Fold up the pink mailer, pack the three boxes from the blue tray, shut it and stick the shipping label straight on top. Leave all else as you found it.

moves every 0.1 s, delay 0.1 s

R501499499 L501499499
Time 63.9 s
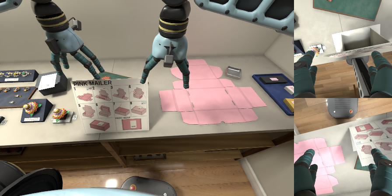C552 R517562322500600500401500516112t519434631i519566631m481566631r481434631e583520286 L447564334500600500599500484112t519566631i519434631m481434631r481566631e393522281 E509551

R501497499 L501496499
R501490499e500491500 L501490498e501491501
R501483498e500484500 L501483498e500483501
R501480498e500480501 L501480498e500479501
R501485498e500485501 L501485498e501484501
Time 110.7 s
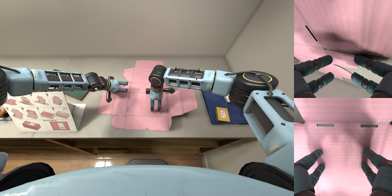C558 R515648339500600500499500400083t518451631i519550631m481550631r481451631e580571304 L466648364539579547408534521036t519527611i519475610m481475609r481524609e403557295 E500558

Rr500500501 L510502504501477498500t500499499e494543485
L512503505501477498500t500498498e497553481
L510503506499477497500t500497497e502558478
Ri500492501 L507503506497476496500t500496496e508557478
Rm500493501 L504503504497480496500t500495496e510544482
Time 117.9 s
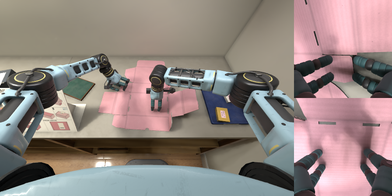C558 R515648339500600500499500400083t518451631i519550631m481547631r481452631e580571304 L465651364539592491411540522034t518525610i519475610m481475609r481525610e423569303 E500558

Rr500494500 L505501500504501499500
Rt500500499m500508500 L505500500507501498500
Rt500501500i500500501 L505500500511501497500
Ri500499500 L505499499514501496500r500499499
Rm500509500 L505499499516501495500
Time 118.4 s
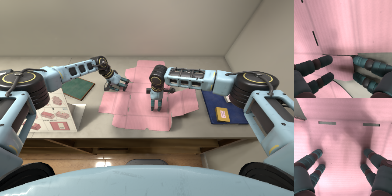C558 R515648339499600500499500400083t518451631i519550631m481547631r481452631e580571304 L466651364541591502412539527033t518524609i519475610m481475609r481527611e415568300 E500558

Rr500494500 L505498499514501496500t501502501r500497498
L505499499509501497500
Rr500494500 Lr500496497
Ri500498500m500510499 Lt500503502
Lr500496496
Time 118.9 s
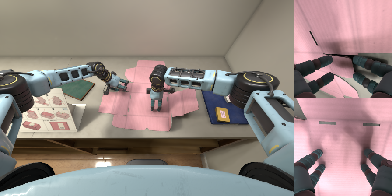C558 R515648339499600500499500400083t519451631i519550631m481547631r481452631e580571304 L466650364544589513413539532033t520524609i519475610m481475609r481527611e409567297 E500558

Lr500496496
Rr500493500 L505501500504501499500t499503502r500495496
Ri500497501 L506500499511500497500
Rt500501501m500510500 L506499499517499496500t499504502
L507498499521498495500r500496497e481494488
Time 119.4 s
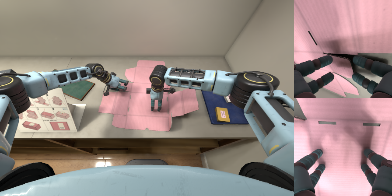C558 R515648339499600500499500400083t519451631i519550631m481549631r481452631e580571304 L466649365546586523414537535034t518525609i519475610m481475609r481525609e405566295 E500558

Rm500509499r500493499 L508498500518495496500
Rt500501500m500506499r500495499 L509499500511489497500t500503502
Rt500504501i500491501m500494501r500508501 L510500500505483498500e501493503
Rt500509501i500484501m500484501r500518501 L511501500501481498500r500498499e501505500
Rt500512500i500480500m500478501r500522500 L511502501500480498500e500518495
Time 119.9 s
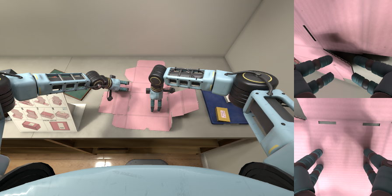C558 R515647339500600500499500400082t519451631i519549631m481552631r481450631e580570304 L468648366539579547408534521035t518526610i519475610m481475609r481525609e403562294 E500558

Rm500479501 L510502502500480499500r500498499e501526493
Rt500509500i500485500m500483500r500515500 L509501503501479499500e503528493
Rt500502501i500493501m500489501r500507501 L508501504500479498500r500497499e504531491
Rt500499501i500497501m500493501r500503501 L506501505498480498500e505532489
Rt500498501i500499501m500496501r500501501 L503500505494483497500t501501501r500497499e507526493
